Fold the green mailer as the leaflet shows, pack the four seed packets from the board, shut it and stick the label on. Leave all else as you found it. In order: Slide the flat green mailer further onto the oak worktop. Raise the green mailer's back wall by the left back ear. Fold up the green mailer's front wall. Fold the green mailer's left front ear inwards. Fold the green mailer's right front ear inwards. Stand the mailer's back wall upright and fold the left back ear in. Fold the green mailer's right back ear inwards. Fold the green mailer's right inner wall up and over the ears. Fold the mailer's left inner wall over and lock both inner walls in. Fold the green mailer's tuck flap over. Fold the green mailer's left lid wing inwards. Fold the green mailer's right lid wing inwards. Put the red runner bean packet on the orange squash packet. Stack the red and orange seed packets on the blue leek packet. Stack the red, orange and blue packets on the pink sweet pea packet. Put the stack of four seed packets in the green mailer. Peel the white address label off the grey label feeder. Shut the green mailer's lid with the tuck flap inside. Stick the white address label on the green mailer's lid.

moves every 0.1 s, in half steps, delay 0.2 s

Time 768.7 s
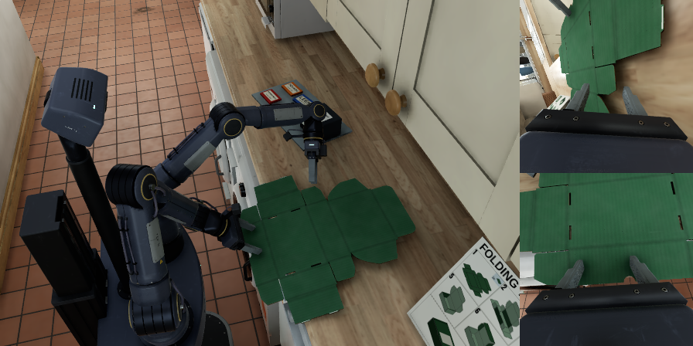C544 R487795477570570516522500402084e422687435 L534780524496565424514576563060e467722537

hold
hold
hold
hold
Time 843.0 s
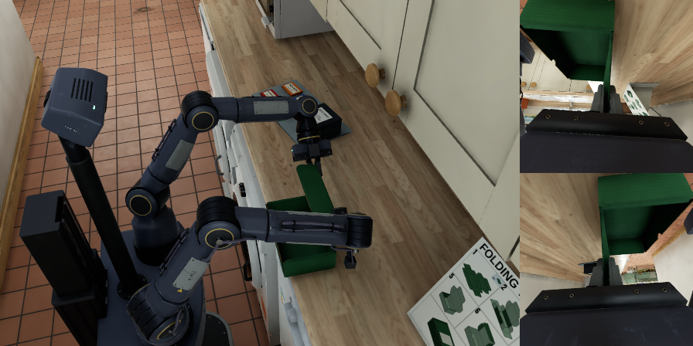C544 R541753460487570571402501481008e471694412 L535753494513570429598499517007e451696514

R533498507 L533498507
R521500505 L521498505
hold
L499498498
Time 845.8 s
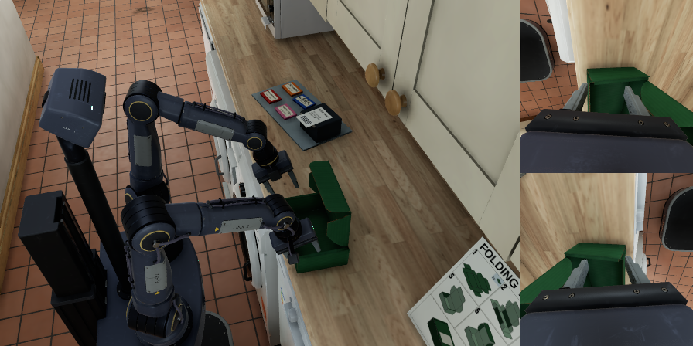C544 R521768445533593515408535484066e439681401 L510768501536593498592464518066e418681507

L496500497
hold
hold
hold
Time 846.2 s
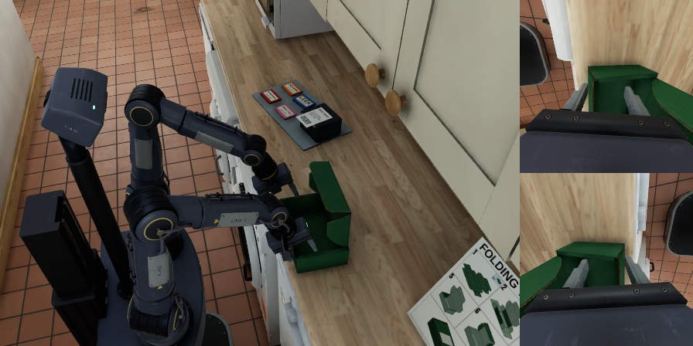C544 R520773448536593512409538483066e438681408 L510772498538592502591462517066e419681502

hold
R498498501 L498500501
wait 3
R499512503 L498510501
R500524504500498500500 L497522504500498500500
R499526503 L497526504
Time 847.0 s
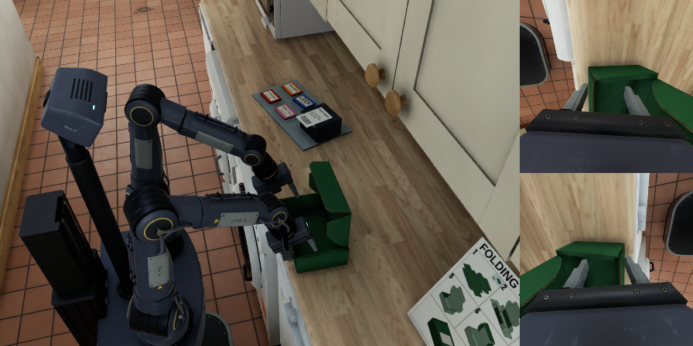C544 R520773448536593512409537483066e438681408 L510773498538592501591462517066e419681502

R500518500500500500489 L498520501500500500489
R502510499 L503510501
R505508502 L507506501
R507510501 L508506503
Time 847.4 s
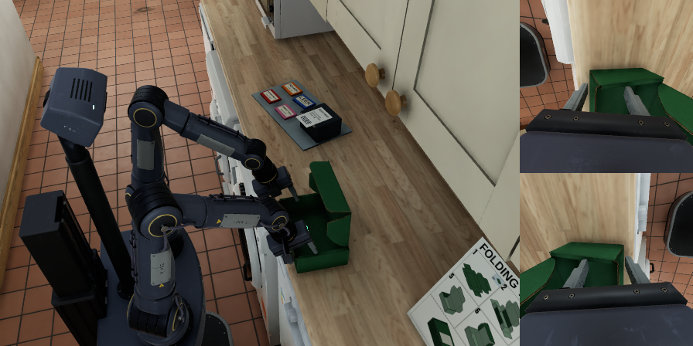C544 R520777449536592512409538483066e440681410 L510777499538592502591462517066e421681501

R499514498 L500510500
hold
hold
hold
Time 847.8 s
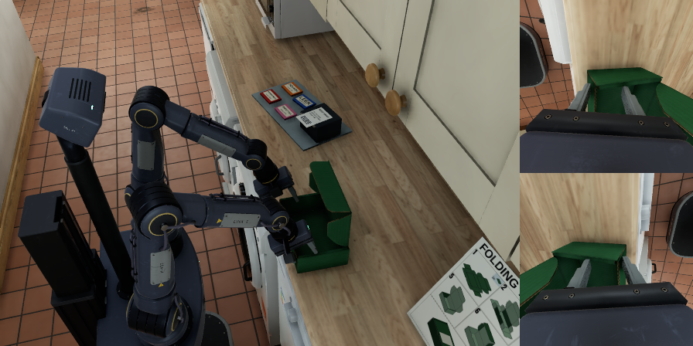C544 R522777449538592513410539483057e441681411 L512777499540592502590461517055e423682500

R494500497498500505509 L494496501500498504511
R490484494498498505479 L488480504500500504517
R479458477497494504500 L469456519505512504500
R472440456494482501500 L453438539511528503500
R476452429485456497500 L443450568521556505500
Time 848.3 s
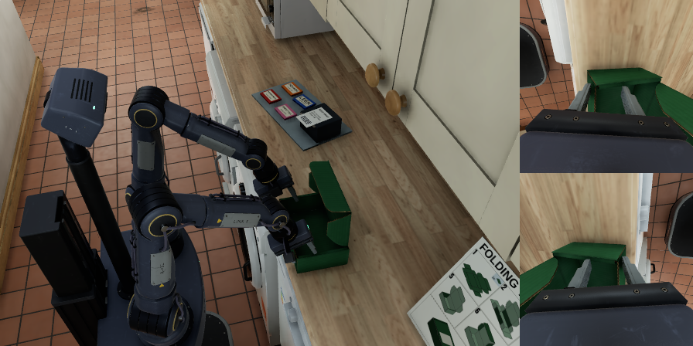C544 R521776448536592512409538482055e440681410 L511776499538592502591462517055e421681501

R494476411475434495500 L450474590531582506500
R504488401469420494500 L454486606535596506500
R502490402469418494500 L455486603537596505500
R500488401469418494500 L452486602538596507500
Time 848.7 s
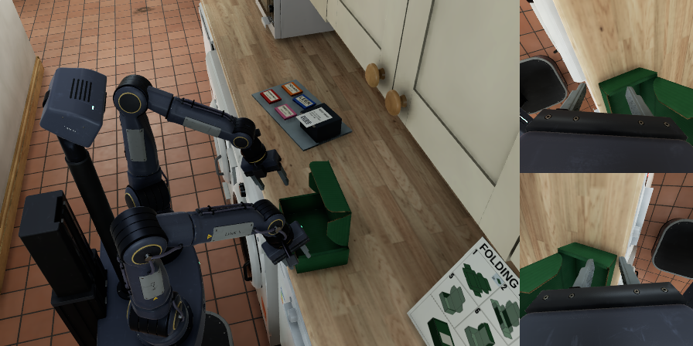C544 R518767435535593513419536453037e435681391 L501766512536593501591465477072e408681517

R500488398469416494500 L451486605540598506500
R504488401469416494500 L454486606538598507500
R504488401469416492500 L458486599535592506500
R502488402469418492500 L473492560522558504500
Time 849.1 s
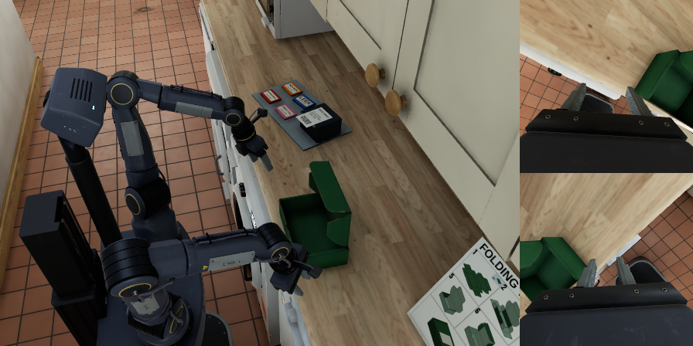C544 R518765414531594513463524410036e433684376 L491764534533594502553483417072e398685528

R501488404469422494500 L487496523
R501494438480450497500
R500498479492482497500 L499500498
R499500498497496499500 L498500501
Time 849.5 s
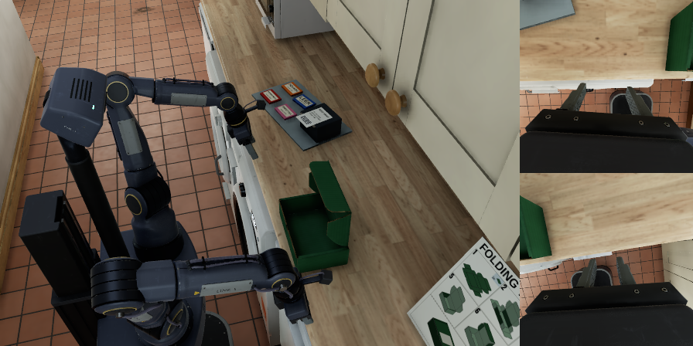C544 R519762394530595510521504402036e429686369 L485762547531595503513499401072e393686530

hold
hold
hold
B500504498
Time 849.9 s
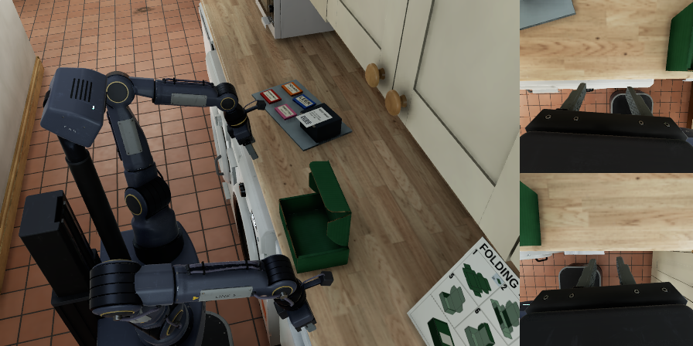C544 R520762391530595509530500405036e429686368 L486762547531595503513499401072e393686530

B499512496
B497521492
L496500505500500500500 B496529489
B496537485
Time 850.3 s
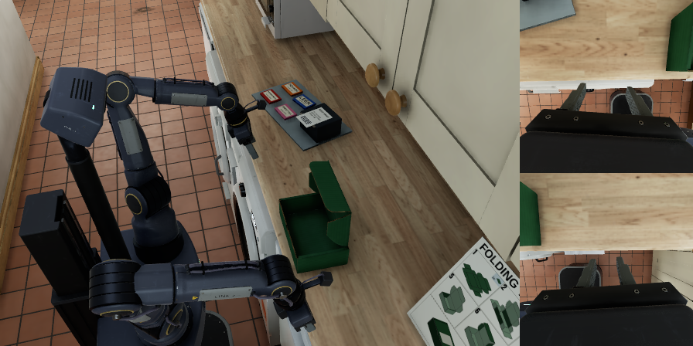C544 R519762392530595509529500404036e428686370 L486762548531595504513500401072e393686532

B495545482
R497498504 B494551480
B494557478
B494563476
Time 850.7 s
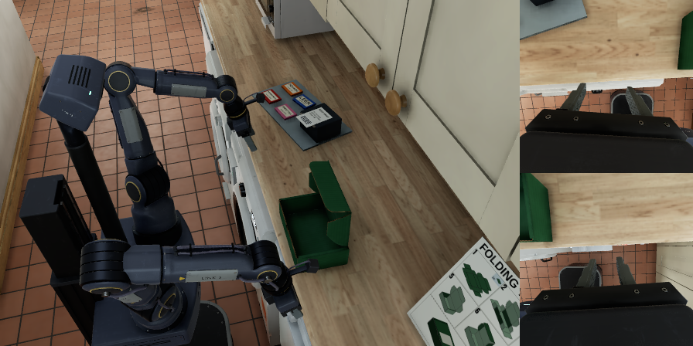C544 R512762402530595508525500403036e420686383 L485762559531595502509500400072e392686547

L499500503 B493567474
B492569473
B492573471
B493572472
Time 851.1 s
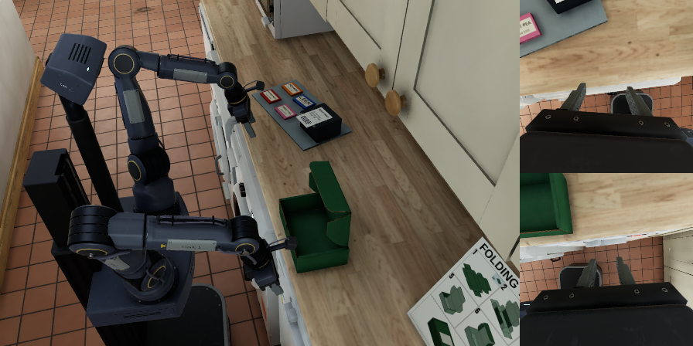C544 R500762419531595506519500402036e407686406 L485762578531595500502500400072e391686571

B493574471
B493573472
B493569473
B493565474
